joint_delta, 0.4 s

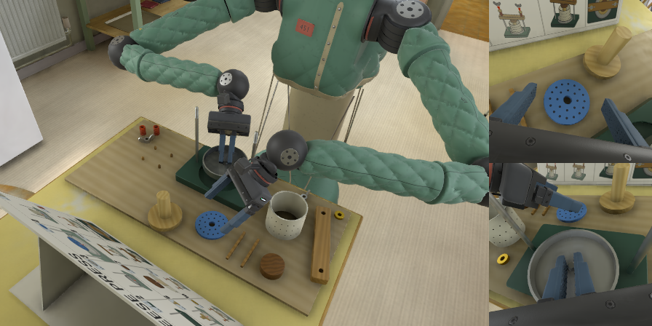R joints 60 41 -72 131 -157 71 60, 694 -4 67, 75 39 -54, 46 -89 0, 11. L joints 69 43 -72 110 -126 58 32, 845 72 63, 57 -43 -70, -59 -80 0, 93. Torso joints 549. Base. Camera 1281 328 704, -65 -31 -69, -50 86 9

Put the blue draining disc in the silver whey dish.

R500488498476486496503489 L500500500501500500500500 B500500500
